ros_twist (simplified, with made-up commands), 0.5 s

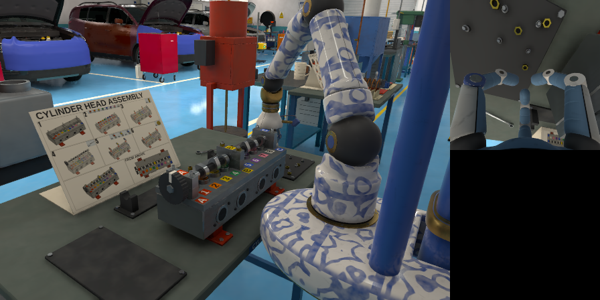R 404 -294 71, -1 0 -100, 18 98 0, 23, tips 0 -20 132, 17 10 133, -17 10 132. Base. Camera -86 712 507, 52 -77 -37, -82 -57 2

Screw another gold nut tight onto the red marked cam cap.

twist: {linear: {x: 0.000, y: 0.002, z: -0.053}, angular: {x: 0.01, y: -0.01, z: 0.30}}
gripper: {position: 0.023}
thumb: {thumb_x: 0.000, thumb_y: 0.000, thumb_z: 0.000}
index: {index_x: 0.000, index_y: 0.000, index_z: 0.000}
middle: {middle_x: 0.000, middle_y: 0.000, middle_z: 0.000}
cmd_vel: {linear: {x: 0.000, y: 0.000}, angular: {z: 0.000}}
